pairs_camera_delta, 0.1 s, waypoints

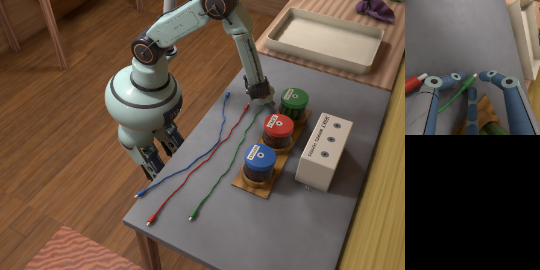R 266 -163 1666, 24 3 97, 94 -27 -22, 30, tips 0 -23 147, 20 11 146, -20 11 146. Base. Camera 1106, 0 -70 -71

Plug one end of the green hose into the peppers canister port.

position x=+3 y=+5 z=+6 rotation rx=-0.1 ry=+0.5 rz=+0.4 grip=+1 thumb thumb_x=+0 thumb_y=+0 thumb_z=+0 index index_x=+0 index_y=+0 index_z=+0 middle middle_x=+0 middle_y=+0 middle_z=+0 | base forward=+0 left=+0 turn_left=+0.0
